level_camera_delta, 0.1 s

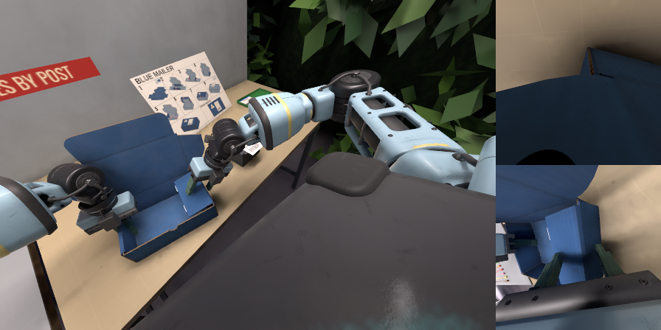R -151 432 291, -50 86 -13, 68 48 55, 60. L -343 489 177, 11 98 -18, 83 1 55, 9. Base. Head -40 48. Camera 506, 0 74 67, 100 0 0

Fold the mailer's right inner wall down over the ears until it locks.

R497511502518504494499 L500504500499500500491 B500500500 E500500
